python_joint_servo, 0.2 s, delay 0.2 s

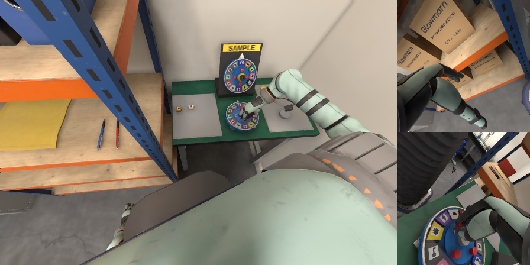R joints -6 59 4 105 123 -95 -47, 318 -386 367, 0 0 -100, 16 99 0, 4, tips 13 30 104, 20 45 105, 5 48 105. L joints -29 16 -20 89 -19 -20 45, 177 243 81, 0 0 -100, -100 0 0, 81, tips 13 10 103, 18 -89 104, 3 -90 105. Torso joints 270. Base. Camera 100 -30 903, 39 -22 -89, -42 -91 4
right.servo_j([-0.103, 1.031, 0.078, 1.829, 2.147, -1.662, -0.815])
right.gripper.move(0.004)
right.move_thumb(0.013, 0.030, 0.104)
right.move_index(0.020, 0.045, 0.105)
right.move_middle(0.005, 0.048, 0.105)
left.servo_j([-0.508, 0.275, -0.353, 1.548, -0.337, -0.352, 0.784])
left.gripper.move(0.081)
left.move_thumb(0.013, 0.010, 0.103)
left.move_index(0.018, -0.089, 0.104)
left.move_middle(0.003, -0.090, 0.105)
torso.move(0.270)
base.move(0.000, 0.000, 0.000)

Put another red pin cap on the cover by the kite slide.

right.servo_j([-0.110, 1.015, 0.072, 1.824, 2.128, -1.654, -0.830])
right.gripper.move(0.000)
right.move_thumb(0.012, 0.038, 0.101)
right.move_index(0.019, 0.041, 0.104)
right.move_middle(0.005, 0.042, 0.102)
left.move_middle(0.003, -0.089, 0.105)
